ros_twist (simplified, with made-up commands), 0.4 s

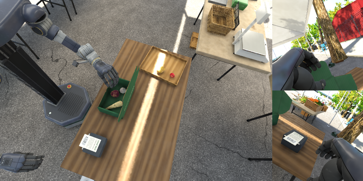R 441 -449 188, 29 25 -92, 93 13 33, 62, tips 15 8 125, 21 86 126, 4 85 125, -12 86 122, -27 88 109. L 652 12 343, 60 -44 -67, -69 15 -71, 30, tips 15 -25 124, 21 -71 125, 4 -71 125, -12 -71 122, -28 -73 109. Base. Camera 873 -285 1015, -10 43 -90, 93 37 7

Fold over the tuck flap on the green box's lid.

right_twist: {linear: {x: 0.000, y: 0.000, z: 0.000}, angular: {x: 0.00, y: 0.00, z: 0.00}}
right_gripper: {position: 0.063}
right_thumb: {thumb_x: 0.000, thumb_y: 0.000, thumb_z: 0.000}
right_index: {index_x: 0.000, index_y: 0.000, index_z: 0.000}
right_middle: {middle_x: 0.000, middle_y: 0.000, middle_z: 0.000}
right_ring: {ring_x: 0.000, ring_y: 0.000, ring_z: 0.000}
right_little: {little_x: 0.000, little_y: 0.000, little_z: 0.000}
left_twist: {linear: {x: 0.119, y: 0.119, z: 0.105}, angular: {x: 0.31, y: 0.51, z: 0.21}}
left_gripper: {position: 0.031}
left_thumb: {thumb_x: 0.000, thumb_y: -0.001, thumb_z: 0.000}
left_index: {index_x: 0.000, index_y: 0.004, index_z: 0.000}
left_middle: {middle_x: 0.000, middle_y: 0.000, middle_z: 0.000}
left_ring: {ring_x: 0.000, ring_y: 0.000, ring_z: 0.000}
left_little: {little_x: 0.000, little_y: 0.000, little_z: 0.000}
cmd_vel: {linear: {x: 0.000, y: 0.000}, angular: {z: 0.000}}
